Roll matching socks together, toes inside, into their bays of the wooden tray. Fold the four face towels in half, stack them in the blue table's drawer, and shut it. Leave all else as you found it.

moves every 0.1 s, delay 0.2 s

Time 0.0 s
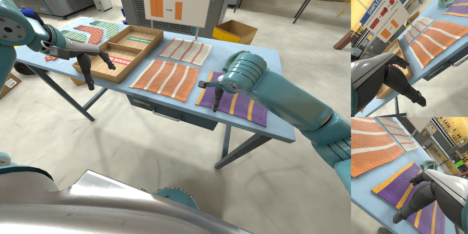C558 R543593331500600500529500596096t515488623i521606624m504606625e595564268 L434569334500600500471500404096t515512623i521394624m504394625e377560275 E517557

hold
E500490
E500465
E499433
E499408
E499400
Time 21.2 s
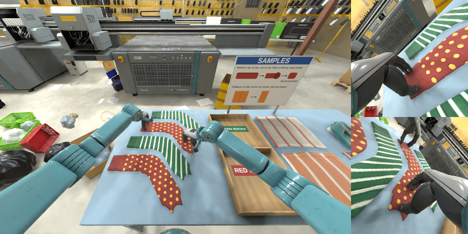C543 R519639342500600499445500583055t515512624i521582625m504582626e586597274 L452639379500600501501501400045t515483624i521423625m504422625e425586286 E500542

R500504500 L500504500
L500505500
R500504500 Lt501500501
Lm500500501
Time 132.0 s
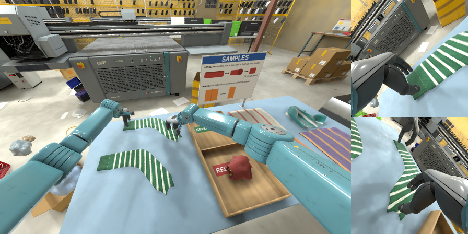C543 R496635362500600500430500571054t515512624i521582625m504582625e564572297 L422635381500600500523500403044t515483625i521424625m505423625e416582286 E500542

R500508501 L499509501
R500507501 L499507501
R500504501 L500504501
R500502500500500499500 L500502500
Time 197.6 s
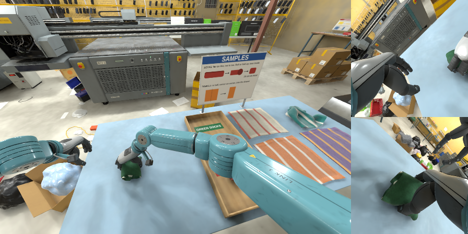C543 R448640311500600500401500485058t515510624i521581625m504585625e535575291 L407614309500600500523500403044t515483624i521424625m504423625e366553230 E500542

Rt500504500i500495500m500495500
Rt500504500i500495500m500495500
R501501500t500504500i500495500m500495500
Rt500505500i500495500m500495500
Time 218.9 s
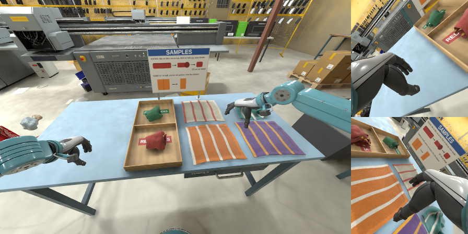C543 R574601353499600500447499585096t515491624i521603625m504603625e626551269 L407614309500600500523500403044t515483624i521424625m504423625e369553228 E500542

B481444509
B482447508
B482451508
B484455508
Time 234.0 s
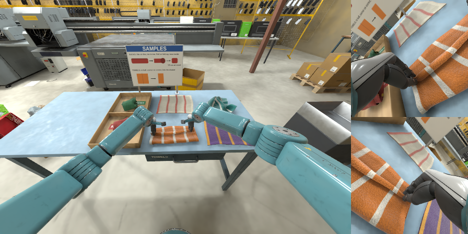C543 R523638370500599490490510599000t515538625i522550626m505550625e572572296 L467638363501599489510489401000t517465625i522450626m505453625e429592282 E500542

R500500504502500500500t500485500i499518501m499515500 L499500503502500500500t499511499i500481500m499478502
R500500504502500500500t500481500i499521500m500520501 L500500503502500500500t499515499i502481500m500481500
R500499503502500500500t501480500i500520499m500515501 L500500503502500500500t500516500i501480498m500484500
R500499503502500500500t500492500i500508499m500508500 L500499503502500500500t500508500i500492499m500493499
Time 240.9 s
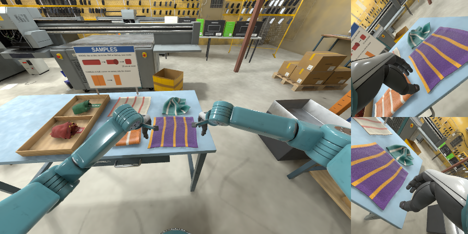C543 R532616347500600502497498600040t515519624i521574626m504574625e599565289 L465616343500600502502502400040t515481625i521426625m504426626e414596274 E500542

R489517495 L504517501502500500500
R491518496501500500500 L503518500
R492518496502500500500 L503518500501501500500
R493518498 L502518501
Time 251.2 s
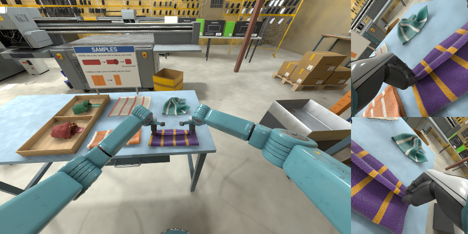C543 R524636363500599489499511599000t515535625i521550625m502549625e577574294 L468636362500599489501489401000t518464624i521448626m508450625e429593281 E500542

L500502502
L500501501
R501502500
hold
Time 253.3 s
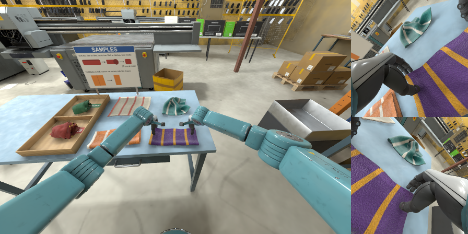C543 R524638369500600497499503600044t515517624i521577625m504577626e575575294 L468638368500600497501497400045t515483624i521423626m504423625e430593282 E500542

R499499503502500500500 L500500503501500500500
R499499503 L500499503502500500500
hold
hold
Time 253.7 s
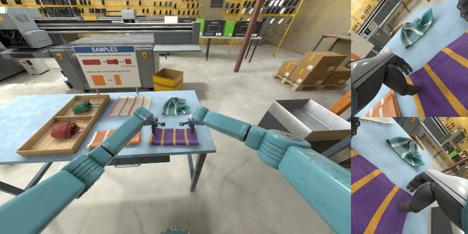C543 R524637370500600499499501600044t515517624i521577625m504577626e575575294 L468637369500600499501499400045t515483624i521423626m504423625e431593282 E500542

hold
R500495503 L500496503
R500490506 L500490506
R500483505501499500500 L500482505
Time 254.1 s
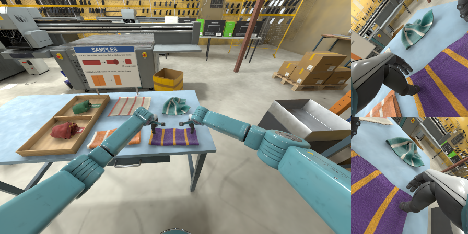C543 R524637371500600500499500600044t515517624i521577625m504577626e574575294 L468637370500600500501500400045t515483624i521423626m504423625e430593282 E500542

R500477501e507488504 L500478502
R500474498 L500475499
R501475497 L500474497e493492505
R501476495 L500475495
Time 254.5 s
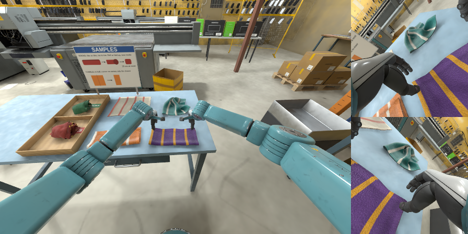C543 R524629372500600501499499600044t515517624i521577625m504577626e575572295 L468629371500600500501500400045t515483624i521423626m504423625e430590284 E500542

R501476494 L499476494
R505477493 L498477492
R509478492 L496478490
R513481490 L493481488
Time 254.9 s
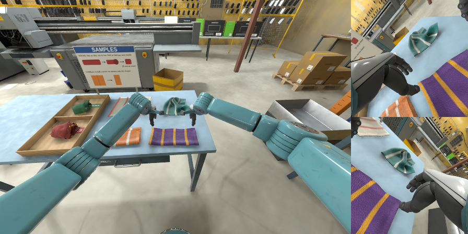C543 R525617369500600501498499600044t515517624i521577625m504577626e581567296 L467617368500600500501500400045t515483624i521423626m504423625e427587286 E500542

R515484489 L491484486
R517486489 L490487485
R518487489e521492494 L490488485
R518490489499500500500e520492493 L490489486
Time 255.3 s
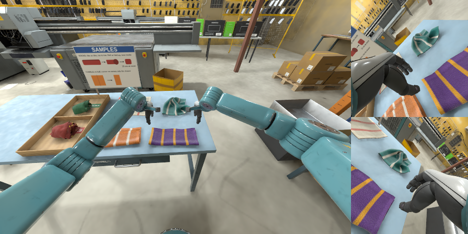C543 R530610366500600501499499600044t515517624i521577625m504577626e587565295 L464610363500600500501500400045t515483624i521423626m504423625e423588285 E500542

R518492490 L490492487
R513494492 L492495490
R509497495 L495497493
hold
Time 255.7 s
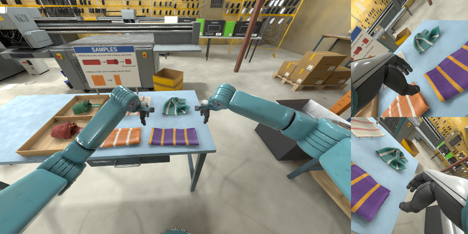C543 R538606361500600501499499600044t515517624i521577625m504577626e597562291 L460606357500600500501500400045t515483624i521423626m504423625e417589282 E500542

hold
R500500500 L500500500
hold
B501500500
B508500500
B521500501
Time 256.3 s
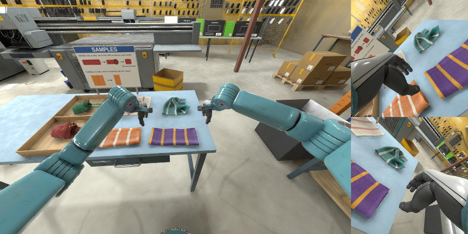C543 R539606360500600500499500600044t515517624i521577625m504577626e598562290 L459606356500600500501500400045t515483624i521423626m504423625e417589281 E500542

B536499502
B548498502
B554498503
B556499503
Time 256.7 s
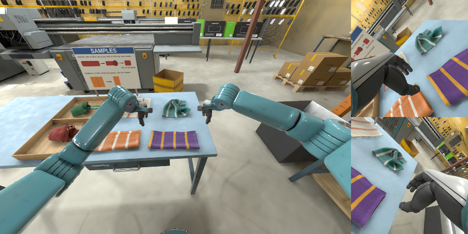C543 R539605360500600501499499600044t515517624i521577625m504577626e598562294 L459606356500600500501500400045t515483624i521423626m504423625e417589285 E500542

B553499502
B545498502
B534498502
B521499501
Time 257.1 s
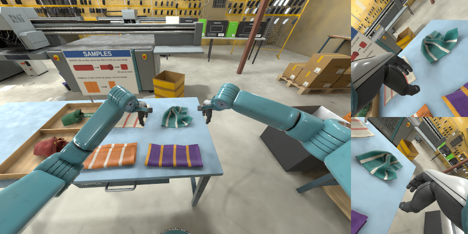C543 R539606360500600500499500600044t515517624i521577625m504577626e598562292 L459606356500600500501500400045t515483624i521423626m504423625e417589283 E500542

hold
hold
hold
hold
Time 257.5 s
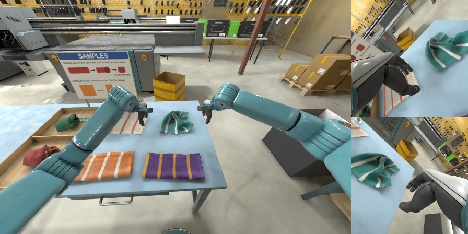C543 R539606360500600500499500600044t515517624i521577625m504577626e598562290 L459606356500600500501500400045t515483624i521423626m504423625e417589281 E500542

hold
hold
hold
R498501502501496500500 L503501502501501500500t500499500i500501500
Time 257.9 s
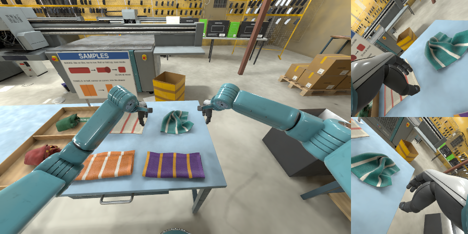C543 R539606360500600500499500600044t515517624i521577625m504577626e598562290 L459606356500600500501500400045t515483624i521423626m504423625e417589281 E500542

R496503505501492500500t501506500i500497500m500498500 L506503504501502500500t501494499i500504499m500501500
R495505508501488500500t500502500i500498500 L510504506502502500500t500498500i500502500
R493506509502486501500t500506500i500497500m500497500 L512505507502503500500t501494499i500504499m500502500
R492508510502484501500t500499500i500499500m500499500 L513507507502504500500t501488498i500508499m500504499
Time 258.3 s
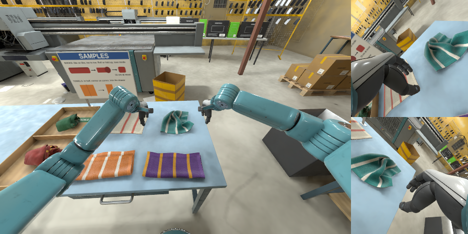C543 R538606361500600501493499600043t515518624i521576625m504576626e598562290 L461606357500600501500501400043t515482624i521425625m504424625e417589282 E500542

R491509510502484501500 L514508508503503500500t500501500i500499500m500501500
R491510510502484501500i500501500 L514510509503503500500i500497501
R490511510502484501500 L515511509502503500500m500499501
R489513511502485500500 L516513509502504499500
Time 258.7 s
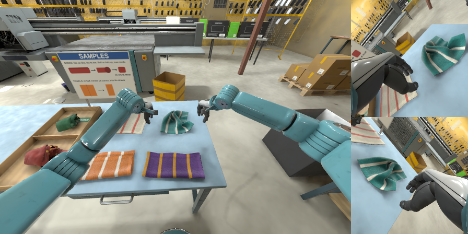C543 R535609365499600503471496596038t515521624i521574625m504574625e597563291 L466609360500600504495504400029t516473623i521431624m504427624e421589282 E500542

R488515511502487500500 L516515509503503499500
R488516510501490501500 L515517509502502500500
R488517509501493501500 L515518509
R488517507501496500500 L514518509501501500500
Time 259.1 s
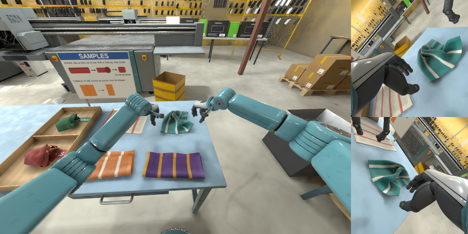C543 R530615370497600505450494587040t515520624i521575625m504574625e592565292 L473615365501600508491508401040t515480624i521426626m504426625e425591283 E500542

R488518506 L513519508
R489518505 L510520506
R490516503 L509519505
R493512502 L506515504
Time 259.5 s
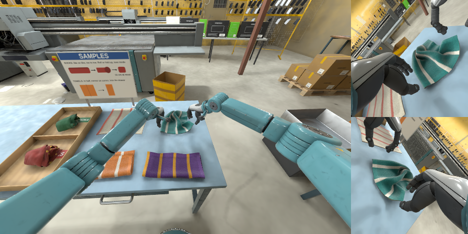C543 R524623374496600506444493583040t515520624i521575625m504574625e583570294 L479624369501600509489509401040t515481624i521426626m504426625e432591284 E500542

R495508501 L504509502
R498504501 L501504501
L500502500
R500500500
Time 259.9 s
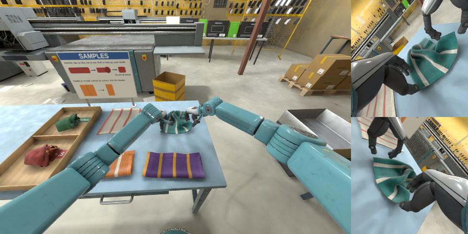C543 R522628374496600506444493583040t515520624i521575625m504574625e580571295 L481629370501600509489509401040t515481624i521426626m504426625e435592284 E500542

hold
hold
hold
R500503500 L500502500
R500507500 L500505500
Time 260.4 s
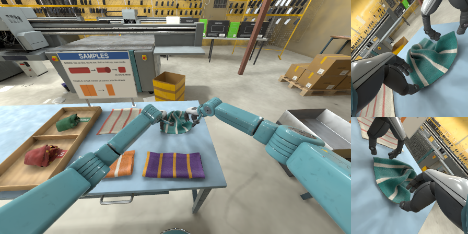C543 R521628375496600506444493583040t515520624i521575625m504574625e580571295 L481630370501600509489509401040t515481624i521426626m504426625e435592284 E500542

R500510500 L500509500
R500512500e497502500 L500511500
R500513500 L501511500
R500513500 L500511500
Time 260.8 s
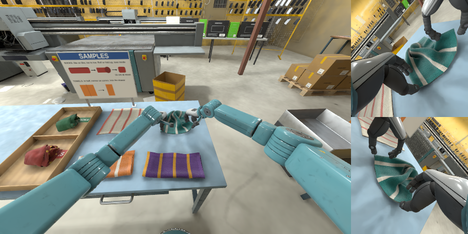C543 R521632375496600506444493583040t515520624i521575625m504574625e579573294 L481633370501600509489509401040t515481624i521426626m504426625e435593283 E500542

R500513499 L500511500
R500511500 L500510500
R500508500 L500507500
R500505500 L500505500
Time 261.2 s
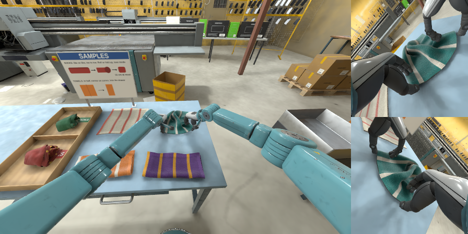C543 R521638374496600506444493583040t515520624i521575625m504574625e577575294 L481638370501600509489509401040t515481624i521426626m504426625e436594282 E500542

R500503500
R500502500499501500500
R500501500
R500500500500500500500
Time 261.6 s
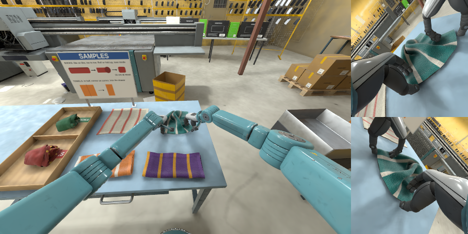C543 R521639375496600506445493583040t515520624i521575625m504574625e576575294 L482639370501600509489509401040t515481624i521426626m504426625e436594282 E500542

hold
Ri500499501
R500501500m500501500
hold
L500501500
R500502500i501500500 L500502500
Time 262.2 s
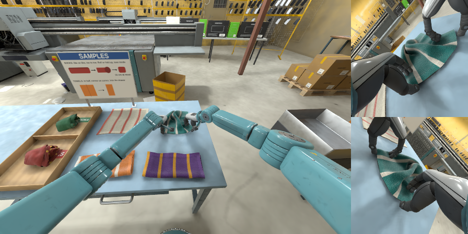C543 R521639375496600506445493583040t515520624i521574626m504574625e576575294 L481639370501600509489509401040t515481624i521426626m504426625e436594282 E500542

L500503500
R500502500i501500499 L500503500
Ri500500499 L500503500
R500503500
L500503500
